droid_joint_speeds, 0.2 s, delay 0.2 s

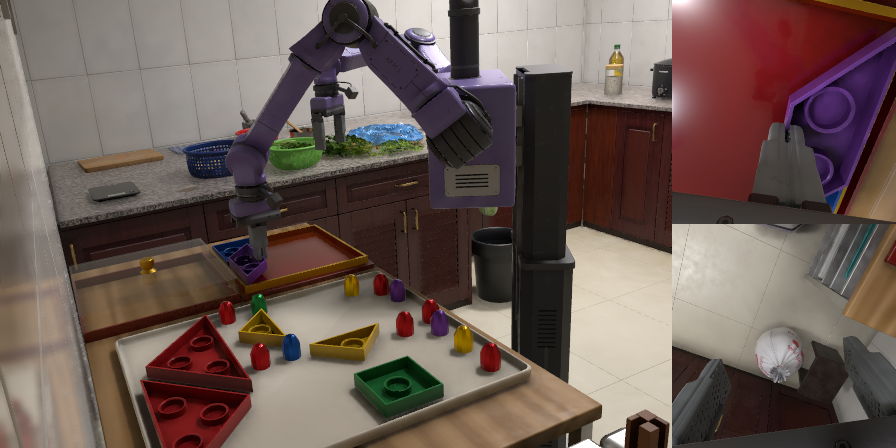R joints 150 61 46 124 85 104 -140, 400 -245 200, 0 0 -100, 36 93 0, 94. L joints 144 -11 1 106 25 -44 -46, 490 195 50, 0 0 -100, 81 58 0, 2. Torso joints 726. Base. Camera 94 1388 502, 18 -93 -31, -98 -16 -8

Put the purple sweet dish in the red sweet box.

[0.00, 0.00, 0.00, 0.00, 0.00, 0.00, 0.00, 0.00, -0.06, 0.00, -0.01, -0.02, -0.01, 0.04, -0.02, 1.00, 0.000, 0.000, 0.000, 0.00]
